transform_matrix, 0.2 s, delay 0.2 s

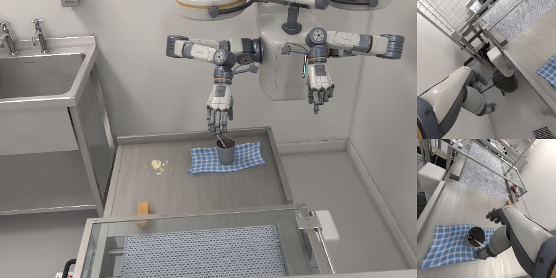R 417 -289 1050, 3 8 -100, 94 -34 1, 88, tips 15 -5 124, 20 98 125, 4 98 125, -13 99 122, -27 97 106. L 401 5 1096, 0 -1 -100, -100 -1 0, 32, tips 15 -14 125, 15 -80 125, 6 -44 74, -10 -40 66, -21 -39 60. Camera 1611 -376 1837, -82 2 -58, 5 100 -5
right matrix: 0.343 0.939 0.035 0.417 0.935 -0.345 0.079 -0.289 0.086 0.005 -0.996 1.050; gripper: 0.088; thumb: 0.015 -0.005 0.124; index: 0.020 0.098 0.125; middle: 0.004 0.098 0.125; ring: -0.013 0.099 0.122; little: -0.027 0.097 0.106
left matrix: 0.006 -1.000 -0.002 0.401 -1.000 -0.006 -0.007 0.005 0.007 0.002 -1.000 1.096; gripper: 0.032; thumb: 0.015 -0.014 0.125; index: 0.015 -0.080 0.125; middle: 0.006 -0.044 0.074; ring: -0.010 -0.040 0.066; little: -0.021 -0.039 0.060

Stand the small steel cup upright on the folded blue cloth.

right matrix: 0.343 0.939 0.033 0.373 0.935 -0.345 0.079 -0.281 0.085 0.003 -0.996 1.111; gripper: 0.089; thumb: 0.015 -0.006 0.125; index: 0.021 0.099 0.126; little: -0.028 0.098 0.106
left thumb: 0.015 -0.015 0.125; middle: 0.006 -0.043 0.074
